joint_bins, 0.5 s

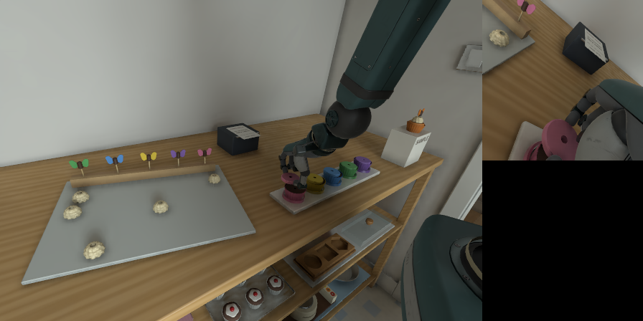R joints 45 22 142 -21 1, 363 -278 883, 1 0 -100, 71 -71 0, 25, tips 16 19 106, 16 75 107, 6 44 65. Torso joints 636. Base. Camera 268 265 1213, 36 -81 -47, -90 -44 7

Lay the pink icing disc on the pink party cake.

134 131 130 123 128 29 128 128 128 128 128 128 128 128 128 128 128 128 128
